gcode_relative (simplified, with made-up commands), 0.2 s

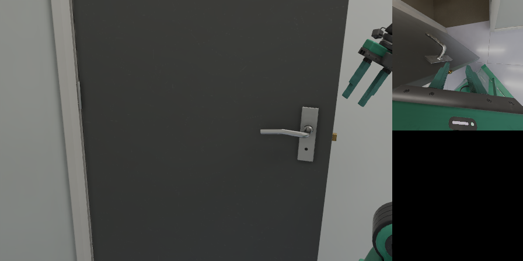R 454 -340 1223, 41 18 -89, -70 -56 -44, 50. Camera 234 914 1496, 51 -80 -31, -84 -54 1

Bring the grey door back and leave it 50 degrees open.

G91 G1 X32.4 Y-15.6 Z-3.6 A-1.3 B-1.4 C9.8 S49.6
